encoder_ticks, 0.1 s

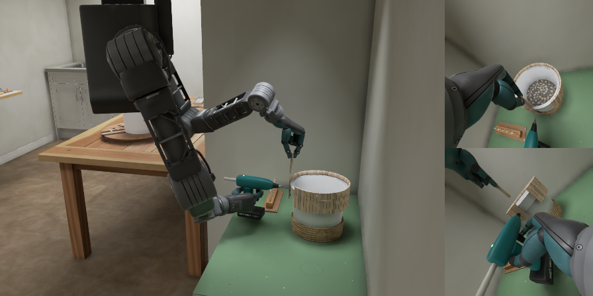R joints 22 11 -98 70 -80 -62 -147, 367 130 125, 44 90 -7, 90 -44 -2, 35, tips 15 14 124, 14 84 126, 6 45 63, -10 43 56. L joints 17 12 -39 113 -7 -93 47, 495 67 277, 0 -1 -100, -99 -14 0, 0, tips 15 -39 124, 16 -54 125, 7 -44 63, -10 -42 56. Torso joints 665. Camera 137 -1215 735, 9 95 -31, 99 -10 -2
2294,2174,928,2845,1132,1344,375,35,15,14,124,14,84,126,6,45,63,-10,43,56,2240,2186,1607,3330,1972,995,2586,0,15,-39,124,16,-54,125,7,-44,63,-10,-42,56,665

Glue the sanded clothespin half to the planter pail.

2294,2176,928,2850,1133,1344,372,20,17,24,124,16,76,125,6,45,63,-10,43,56,2255,2191,1596,3325,1980,978,2614,0,17,-53,119,19,-41,120,7,-44,63,-10,-42,57,665
